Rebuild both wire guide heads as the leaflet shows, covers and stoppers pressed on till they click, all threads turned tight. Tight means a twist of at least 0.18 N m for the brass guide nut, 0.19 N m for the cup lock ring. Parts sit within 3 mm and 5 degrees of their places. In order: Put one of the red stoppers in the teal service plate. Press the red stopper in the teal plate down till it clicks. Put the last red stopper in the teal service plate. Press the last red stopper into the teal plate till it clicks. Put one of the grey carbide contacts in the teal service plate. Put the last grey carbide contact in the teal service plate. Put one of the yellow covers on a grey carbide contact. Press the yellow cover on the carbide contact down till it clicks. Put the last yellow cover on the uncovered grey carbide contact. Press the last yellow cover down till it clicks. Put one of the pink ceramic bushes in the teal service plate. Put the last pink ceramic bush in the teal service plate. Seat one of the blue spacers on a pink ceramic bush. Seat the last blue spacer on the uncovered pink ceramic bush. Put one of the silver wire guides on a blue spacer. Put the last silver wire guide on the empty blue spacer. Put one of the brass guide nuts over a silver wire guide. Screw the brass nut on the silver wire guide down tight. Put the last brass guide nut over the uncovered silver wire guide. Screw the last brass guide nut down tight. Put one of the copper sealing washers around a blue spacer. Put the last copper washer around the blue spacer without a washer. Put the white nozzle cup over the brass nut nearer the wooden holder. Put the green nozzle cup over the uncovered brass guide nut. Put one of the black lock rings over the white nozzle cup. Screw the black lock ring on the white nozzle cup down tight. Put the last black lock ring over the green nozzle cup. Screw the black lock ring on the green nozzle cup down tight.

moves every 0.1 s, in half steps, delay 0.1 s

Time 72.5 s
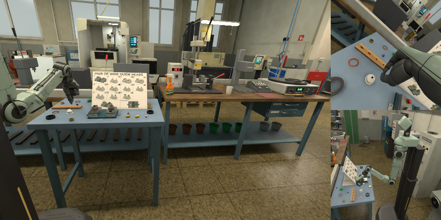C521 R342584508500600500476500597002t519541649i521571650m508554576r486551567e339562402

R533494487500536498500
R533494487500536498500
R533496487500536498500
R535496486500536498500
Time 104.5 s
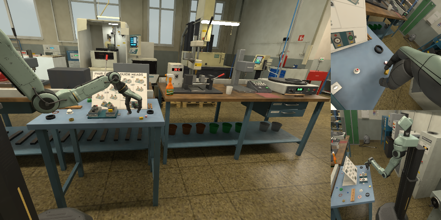C521 R454593493500600500591500542019t519529649i520583650m508552590r486548579e366555421

R539520492
R514520497500502498500
R502512498
hold
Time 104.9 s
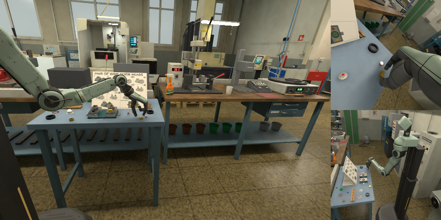C521 R463597492499600500592501538019t519529649i520583650m508552590r486548579e371553423

hold
hold
R500500500
hold
hold
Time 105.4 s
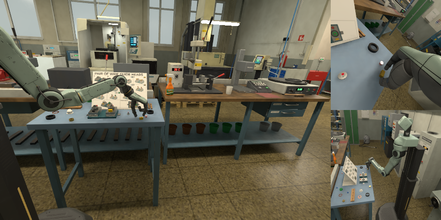C521 R463597491500600500592500538019t519529649i520583650m508552590r486548579e371553423

R504500500
R512500497
R514500495500502500500
R512500495
R508500497
